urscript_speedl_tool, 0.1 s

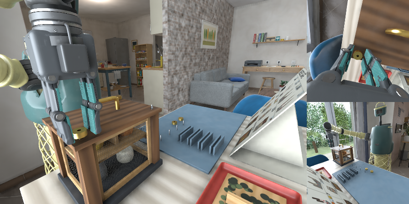R -136 110 235, 1 100 -1, 69 0 72, 33. Base. Camera 328, -1 29 96, 100 3 0

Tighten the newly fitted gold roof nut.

speedl(in_tool([0.000, 0.000, 0.000, 0.00, 0.00, 0.19]), a=5)
rq_move(228)
set_base([0.000, 0.000, 0.00])
